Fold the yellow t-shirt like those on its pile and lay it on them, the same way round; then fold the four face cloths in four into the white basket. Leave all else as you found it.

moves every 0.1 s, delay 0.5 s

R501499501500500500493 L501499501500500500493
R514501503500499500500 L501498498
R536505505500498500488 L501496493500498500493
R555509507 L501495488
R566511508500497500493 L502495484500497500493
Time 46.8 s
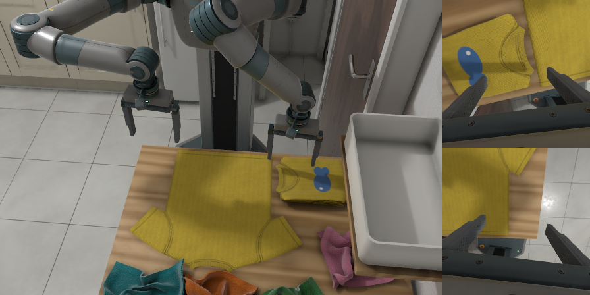C547 R452742488500600500402500520128e373672519 L558774492500600500402500520128e499645495

R567513509500497500500 L502495481500497500500
R566515510500497500493 L501495479500496500493
R563516511500497500500 L501495477
R561518511499497500494e555511478 L500496475499497500494
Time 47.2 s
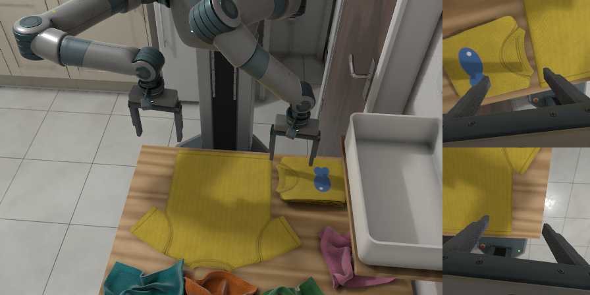C547 R458743489500600500402500519114e376673517 L558773491500600500402500519114e499645495

R558518511499497499500e553510481 L500497473499497500500
R556519511499497499493e551514485 L500498472500496500493
R554520512500497499500e550516487 L500498471500496500500
R552522512500496500493 L500499470500497500493e509505493
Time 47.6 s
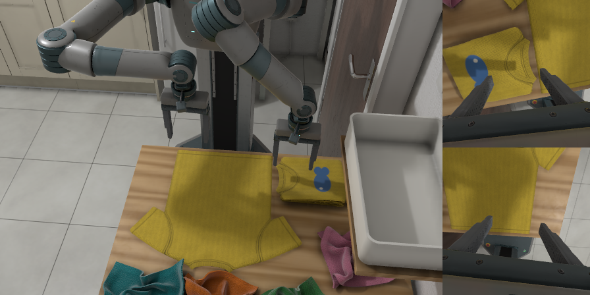C547 R479748492500600500401499516100e394675507 L558772484500600500401500516100e501643495

R550523512 L500499468500497500500e508506493
R547522512500497499490 L500498467499497500490e508506492
R545524513500497499500 L500501466e506512491
R543525514500498499491 L500503465499498500491
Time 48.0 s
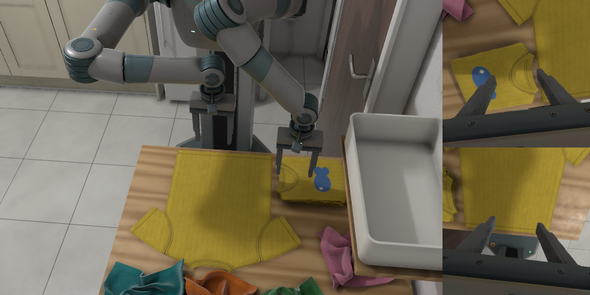C547 R498754495500600500401500513087e412679500 L558771475500600500401500512087e502642495

R541526513 L499508461
R539530514499500500490 L499513458500500500491
R537532514 L499519455
R535533514499500499491 L499523452499500500490
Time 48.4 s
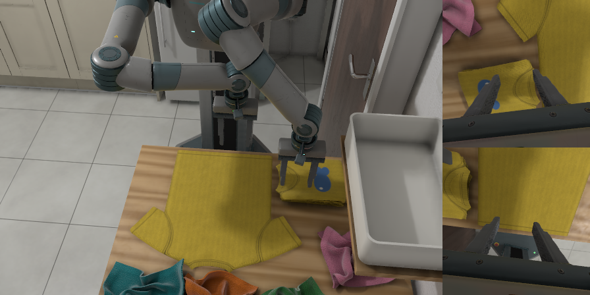C547 R514762499499600500400499509070e429683498 L559771465500600500400500509070e504643493

R533534514 L499526450e519539481
R530536515 L499528448499500500500e522541481
R524529513 L498523458
R514518508 L499514474
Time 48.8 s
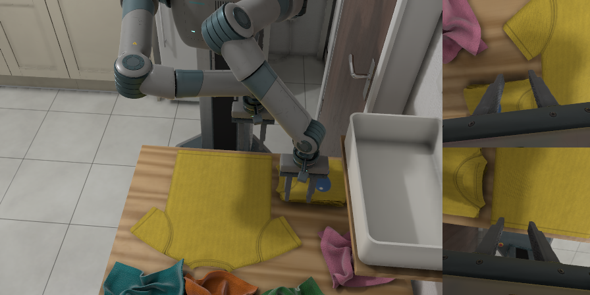C547 R527771503499600500400499508051e443690498 L559774452500600501400500508052e506649490

hold
hold
R499499502500500500500
hold
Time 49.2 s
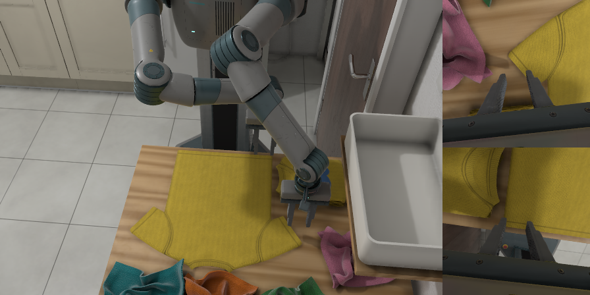C547 R538782508500600500400500508042e454698500 L559783435500600501400500508042e511661484

hold
hold
hold
R499498502 L499497502
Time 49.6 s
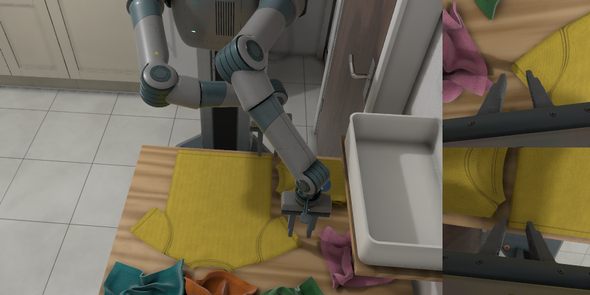C547 R540785509500600500400500508042e458701501 L559786431500600501400500508042e514666482

hold
hold
hold
R499500501 L499500501
R500505502 L498505499
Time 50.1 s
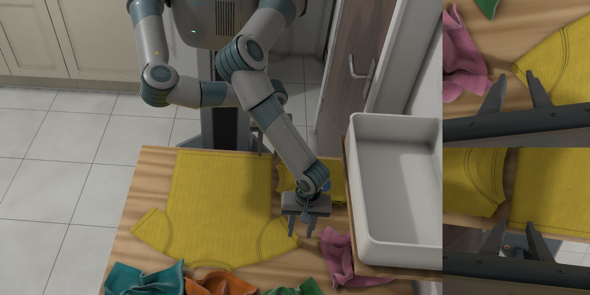C547 R541786509500600500400500508042e458701501 L559786430500600500400500508042e514666482

R502511503 L497510496
R502514503 L496514495
R502515503 L497515496
R501513502 L498513498
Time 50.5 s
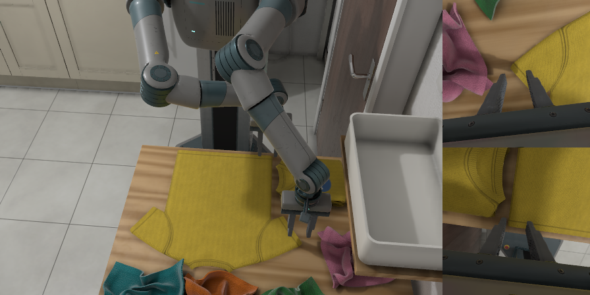C547 R540785509500600500400500508042e458701501 L559785431500600500400500508042e514665482

R500511502 L499511500
R500509501 L499509501
R500508501 L499507501
L499504501
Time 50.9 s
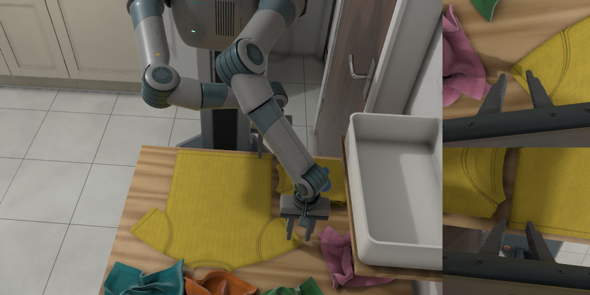C547 R541789509500600500400500508042e459703502 L558789429500600500400500508042e514668482

hold
hold
R498502501500500499493 L497502501500500500493
R496501501500500499486 L496501502500500500486
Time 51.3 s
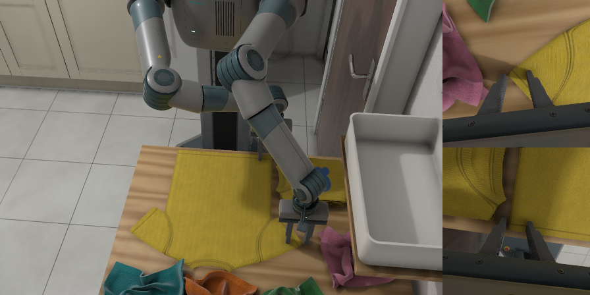C547 R541793510500600500400500508042e460705502 L558793429500600500400500508042e515672481

R495501501 L495501502
R494501501500501499490 L495501502500500500492
R493501501500501500490 L493501502
R493501502500500500495 L493501502500500500493
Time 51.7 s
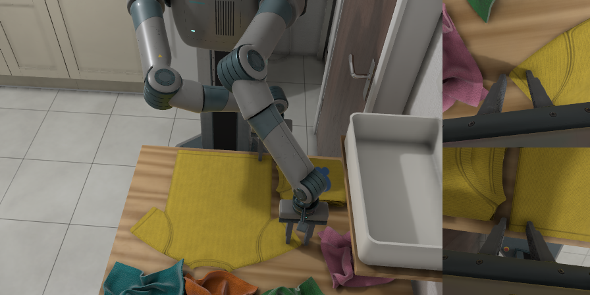C547 R541793510499600500400499508038e460705503 L558793429500600500400500508042e515673481

R493501502500500500500 L492501502
R493501502500500500495 L493501502500500499495
R493501501 L493501502
R493502501500500500495 L494502502500500500495
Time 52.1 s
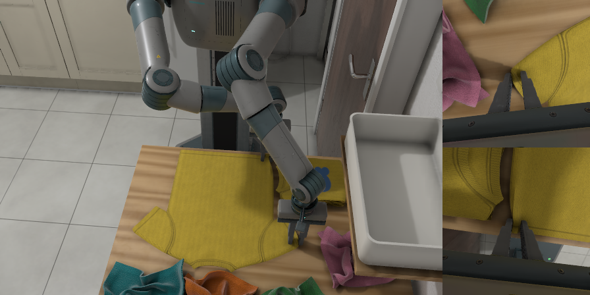C547 R540793510500600500400500508018e459705502 L557793429499600500400499508020e515672481

R494501501 L494502502
R495501501
L496501502
hold
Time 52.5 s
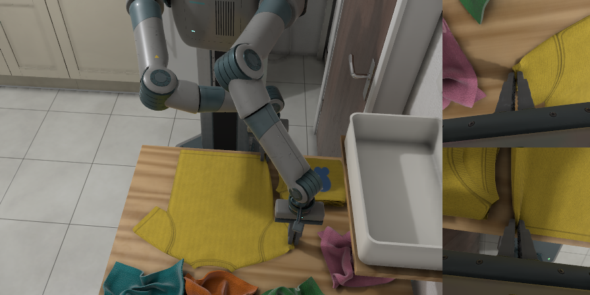C547 R538793510500600500400500508007e457705502 L555793429500600500400500508006e513672482

hold
hold
L498502502
R498502501
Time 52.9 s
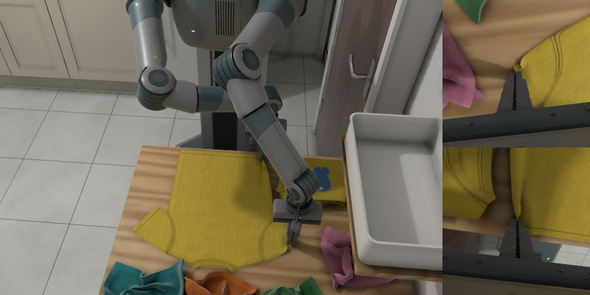C547 R537793510500600500400500508003e456705502 L553793429500600500400500508002e512672482

Le504501498
hold
Re498502502 Le504501498
R499502501e499501503 Le504502498
Re499499504 Le504501497
Re500496504 Le505501497
Re500494504 L499503502e505501497
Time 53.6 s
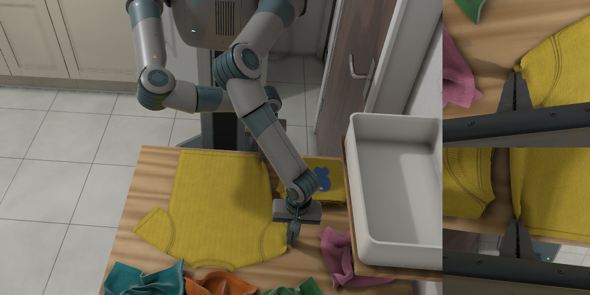C547 R537793510500600500400500508003e455705502 L553793429500600500400500508002e512672482

Re500494505 Le506500497
R499503501e501493506 Le506500497
Re501492506 Le507500498
Re501491506 Le507500498
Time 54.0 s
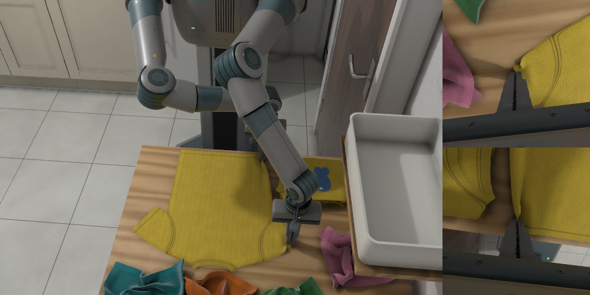C547 R537793510500600500400500508003e455705502 L553793429500600500400500508002e513671482

Re501492506 Le507501498
Re501493507 Le507501499
Re501492507 Le507501499
Re501492507 Le508501500
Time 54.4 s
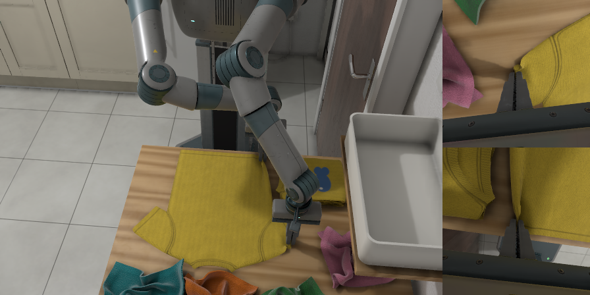C547 R537793510499600500400499508003e456702504 L553793429500600500400500508002e515669481

Re501492508 Le508502500
Re502492508 Le508502501
Re502492508 Le508502501
Re502492508 Le509502501
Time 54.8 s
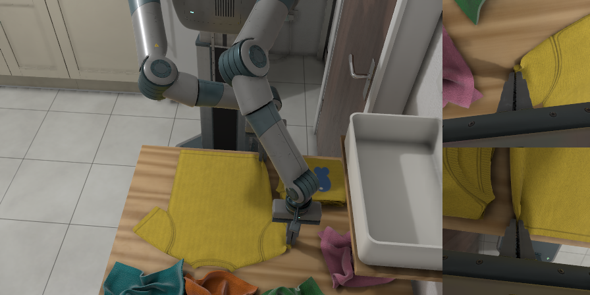C547 R537793510499600500400499508003e457699506 L553793429500600500400500508002e516668480

Re502492509 Le509502502
Re502491509 Le509502502
Re503492509 Le510503503
Re503492509 L499502502e510503503
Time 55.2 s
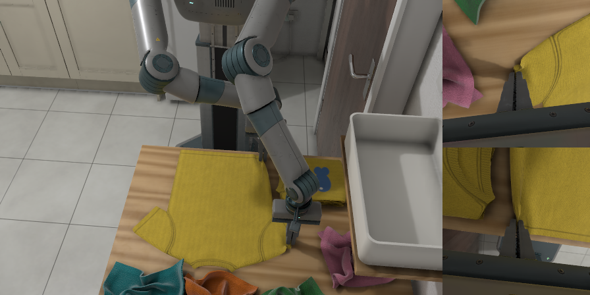C547 R537793510499600500400499508003e458695508 L553793429500600500400500508002e518667480

R499502501e503492510 Le510504504
Re503491511 Le512503504
Re504491511 Le513504505
Re504491511 Le513504505
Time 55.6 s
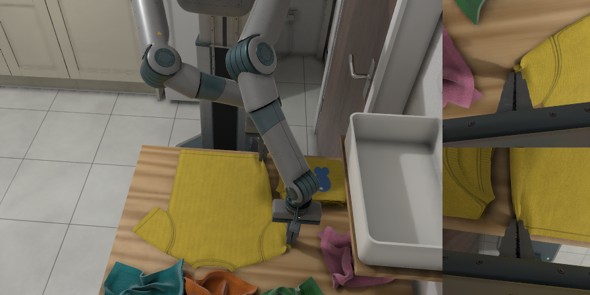C547 R537793510499600500400499508003e459692510 L553793429500600500400500508002e521666481

Re504493509 Le511505505
Re502495507 Le509505504
Re501497506 Le507505504
L499501502
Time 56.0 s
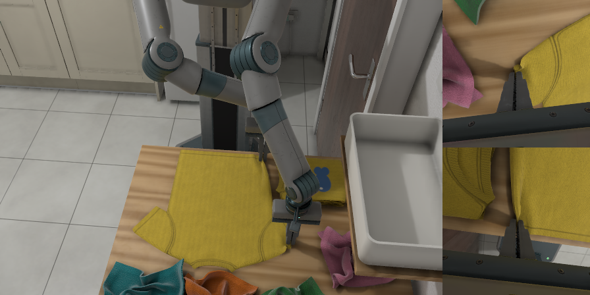C547 R537793510499600500400499508003e461689513 L553793429500600500400500508002e523665482

hold
hold
hold
hold
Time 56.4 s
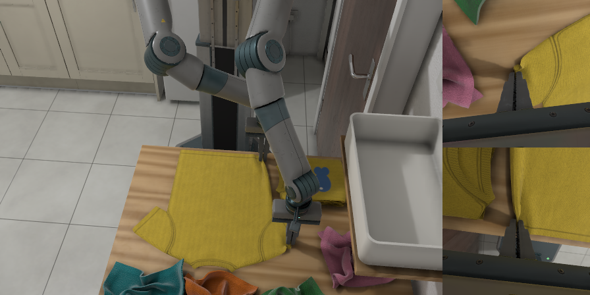C547 R537793510499600500400499508003e462686516 L553793429500600500400500508002e526665483

R498497502500500497500 L496489502500500501500e495496501
R497492502500500495500e482502498 L493476503501500503500e487488502
R495488502499500494500e474503498 L489465502500500504500e479481501
R494485502499500493500e471505498 L485461503500500504500
R492485502499500493500e471503497 L479462504500500505500
R492486501499500493500 L474464504501501505500
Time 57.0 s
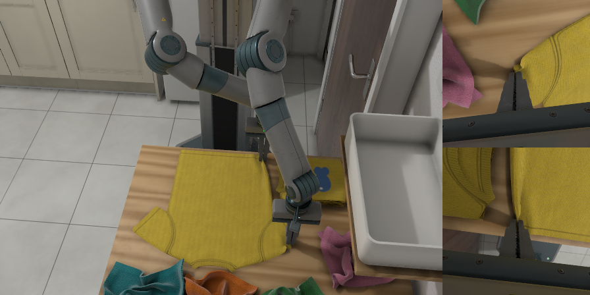C547 R537793510499600500400499508003e463685517 L553793429500600500400500508002e527665483

R491488501499500494500 L468469505501501506500
R490490501500500494500 L463473505501500506500
R488491502500500493500 L458477505501500506500
R486493503500500493500 L454480505501500506500
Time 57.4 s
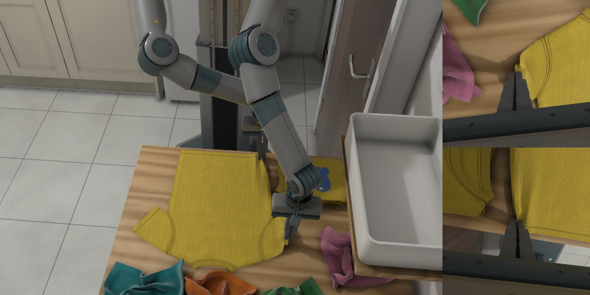C547 R536790510505600500400505508003e456686516 L550785429496600500400496508002e521659483

R485494503499500493500 L452485506501500506500e485487505
R485495503499500493500 L450489506501500506500e485492506
R485497502499500493500 L450495507501500506500e486497507
R485499502500500493500 L449500506500500505500e484503509
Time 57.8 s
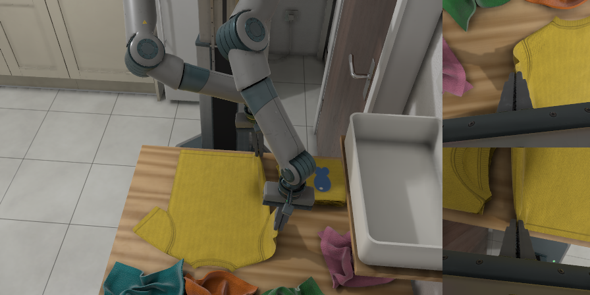C547 R533786510512599499401512508003e447686514 L541775430490599500401490508002e514650484

R485500502500500494500 L450504506500500504500e485507510
R486501503500500494500 L451507506500500503500e487511509
R487502503499500493500 L454512506e488516511
R487504503499500493500 L457516506499500499500e490516509
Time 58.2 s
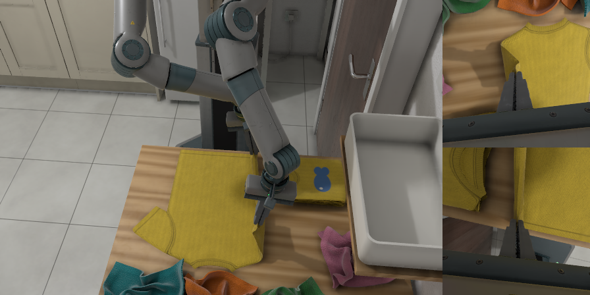C547 R529784511519598498402519508003e438686514 L526769431484599501402484508002e508644486

R489505502499500493500 L462521505499500497500e494519508
R490506502499500493500 L466524504499500496500e499519507
R492508502499500494500 L473527504499500495500e503526505
R494508502499500493500 L478529503499500494500e506531505
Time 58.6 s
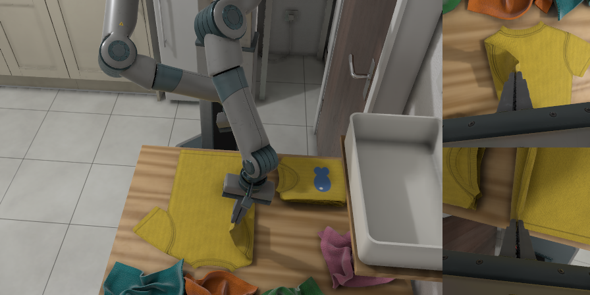C547 R524784511526596498404526508003e428686515 L510770432479598502403479508002e502645489

R495509501499500494500 L484531502499500493500e509536506
R496509501499500494500 L489531502499500493500e511541507
R498507501 L493523502
R500503501500500497500
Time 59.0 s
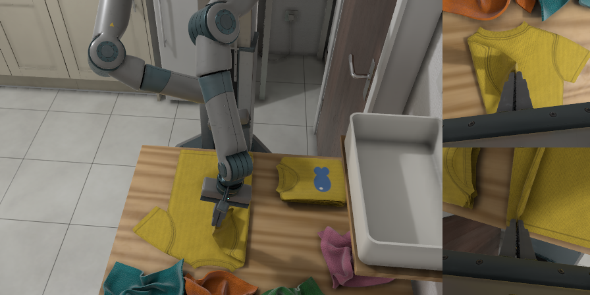C547 R520786511533594497406534508003e420689518 L497777434481598502402481508002e498649492

hold
R500500501 L501499501499500500500
L501499502
hold
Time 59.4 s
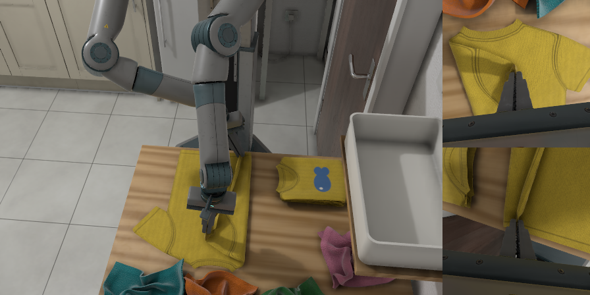C547 R518789512540592497409540507003e415691521 L490787434489599502401489508002e500659494

hold
hold
hold
R501500501
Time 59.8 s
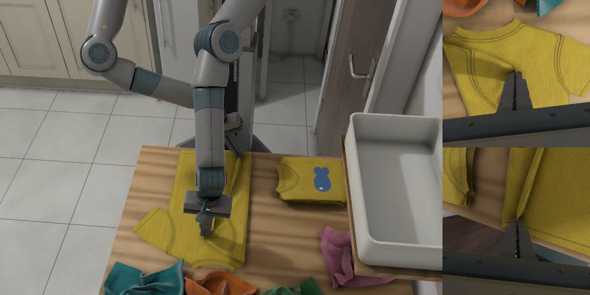C547 R518790512542591497410542507003e414692522 L489790434491600501401491508002e501663495

L501498502
hold
R501499501
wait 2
R500499501500500500510 L500499501500500500513
R499498501500500500521 L499498501500500501528
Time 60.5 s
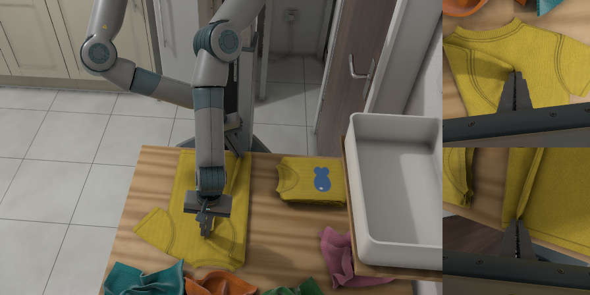C547 R518790512542591497410542507003e414692522 L489790434491600501401491508002e500663495

R498496501 L498498502
R496495501500500500509 L498496502500500502510
R493493502500500502500 L497494502500500503500e501501499
R489492502500500503509 L496491502501500505510e502498498
R486489503500500504500 L496487502501500507500e501494497
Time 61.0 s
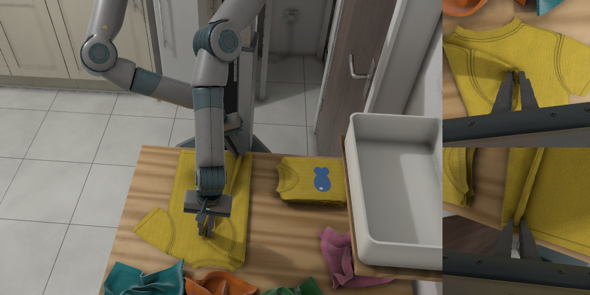C547 R518790512542591497410542507024e414692522 L489790434491600501401491508028e500663495

R482487502500500505500 L497483501501500508500e501489496
R478480501501500507500 L499477502500500507500e498481493
R472474498501500509500 L501471501500500506500
R465464495501500510500 L504463501500500505500
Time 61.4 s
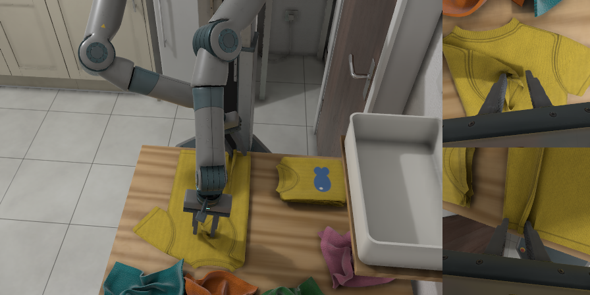C547 R516789512541591497409542507042e413691522 L488789434489599501401488508050e500662495

R462459494501500510500 L506459501501500504500e499462491
R471467495501500507500 L505467501501500503500e501471493
R483481498
R494493500
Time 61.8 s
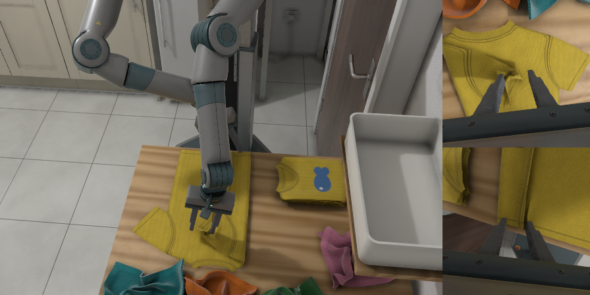C547 R510784512536593497407536507042e410687520 L487784434481598501402481508050e499658494

hold
hold
hold
hold
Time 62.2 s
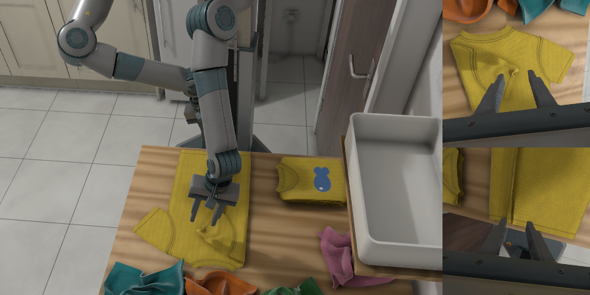C547 R499773510527596497404527508042e404677515 L488773434476597502403476508050e498645492

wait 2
R501499502501501500500
R501499504503503500500
R501499506505506499500e499498499
R502498507506508498500e498498500
R502498509508510498500e497497500
R502496510510512497500e496498501
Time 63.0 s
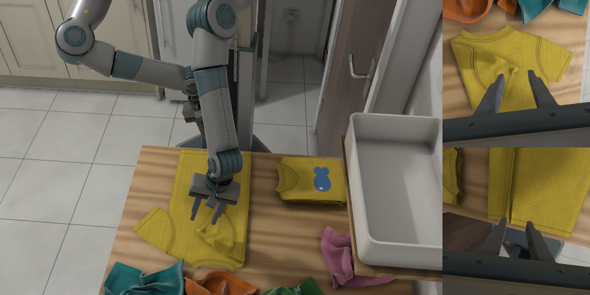C547 R499772510526597498404526508042e403675515 L489772434476597502403476508050e498644491

R503496511512515497500e494499502
R504494512514518496500e493499502
R505493513516520496500e493499502
R506491513518522495500e492498503
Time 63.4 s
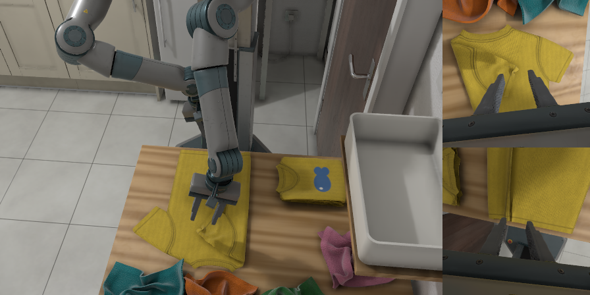C547 R499772511527596501405527514042e403675515 L489772434476597502403476508050e498644491

R508489512519524495500e491498503
R510486511521526495500e491499504
R511483510523528495500e490499504
R512480508525531495500e489498504
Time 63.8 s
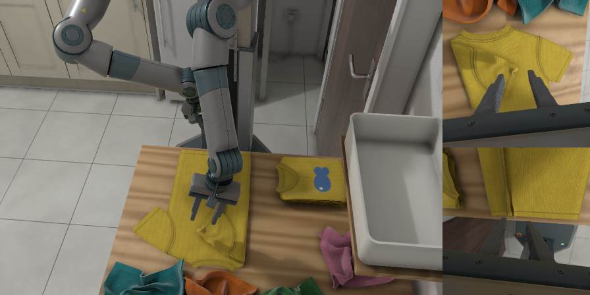C547 R500771514531595508409527532042e401674515 L489772434476597502403476508050e498644491

R514478504527533495500e489498505
R515476500528535495500e488498505
R516473496530536494500e487498506
R516470491532538494500e486499507
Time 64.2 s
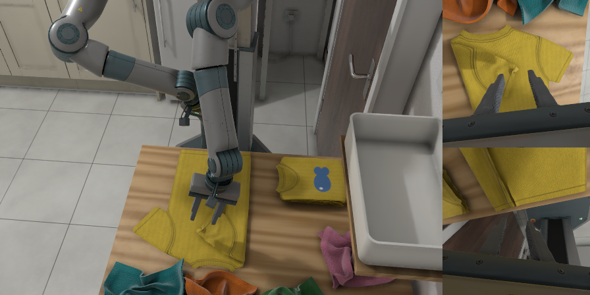C547 R502768518539590519422521559042e398674516 L489772434476597502403476508050e498644491

R516467485534539494500e485499508
R514466478535541494500e486500508
R513465472537542494500e485500509
R510464466538542493500e485500509
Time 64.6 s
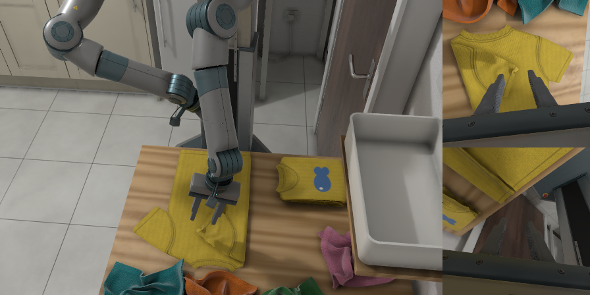C547 R506761519552581527450503587042e395673517 L489772434476597502403476508050e498644491

R507464459540543493500e485500510
R503465452542544492500e485500510
R498466446543544491500e485501511
R492468441544545490500e484501511
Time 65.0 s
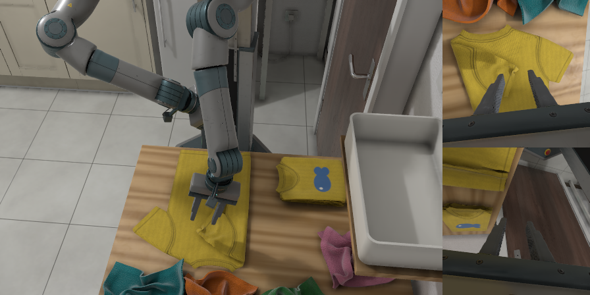C547 R511751515569567528490470595042e390672519 L489772434476597502403476508050e498644491

R485470436545545489500e484500511
R478474433546545488500e484500511
R471478432547545486500e485499511
R464482431547544484500e485499511
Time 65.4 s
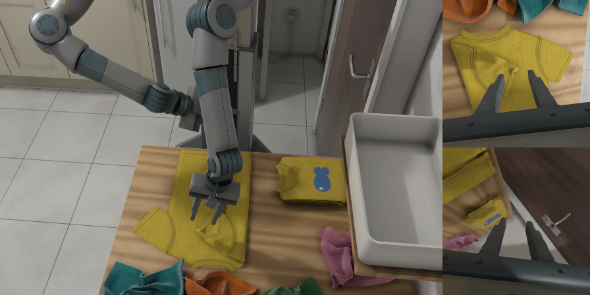C547 R513740502584551517528432568042e385670521 L489772434476597502403476508050e498644491

R458486432547544483500e486499511
R451491434547544482500e486499511
R446495437547544480500e486498511
R441500442546543479500e486498512
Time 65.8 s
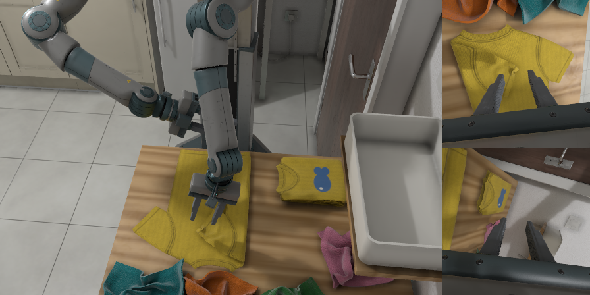C547 R510730482592538495538408507042e380669524 L489772434476597502403476508050e498644491

R438504448545542478500
R435507454544542477500
R435511461544541476500
R435513468542540475500
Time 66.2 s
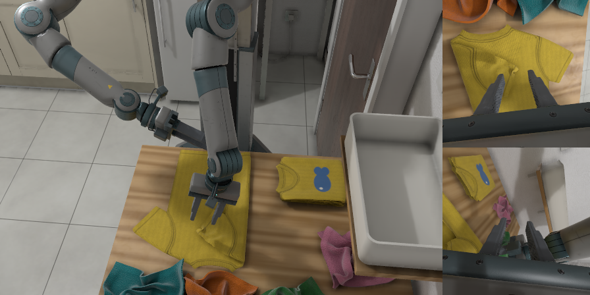C547 R497726460589532468510417445042e375668528 L488772434476597502403476508050e498644491

R436515474540539476500
R437518480538538482500e491491504
R442518487535535490500e494486499
R449518496533530497500e497481493
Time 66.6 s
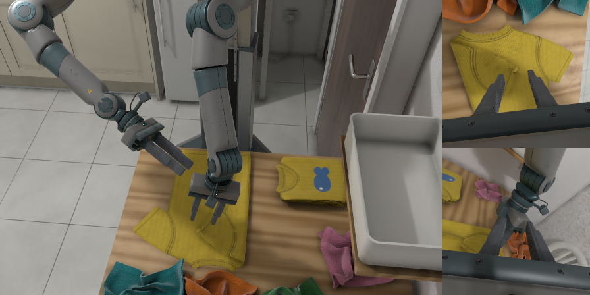C547 R477727441576536445461458418042e370667532 L488772434476597502403476508050e498644491

R456517505531526502500
R460515512529522505500
R463511518527519507500
R465507522526517508500
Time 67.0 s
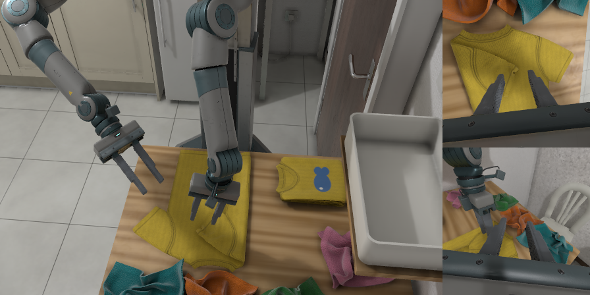C547 R456732431559547434423510437042e366665535 L488772434476597502403476508050e498644491

R467503525525515508500
R469500528524514508500
R472496530522512508500
R474494531521511508500
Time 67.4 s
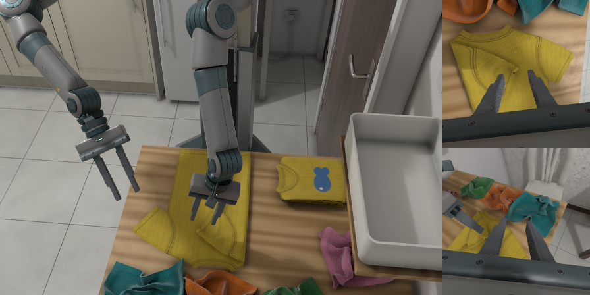C547 R440738430539569439408527472042e364659534 L488772434476597502403476508050e498644491

R477491531520510507500e504478491
R480490531519509507500e504479492
R483488530517508506500e505481491
R485488528515507506500e504484493
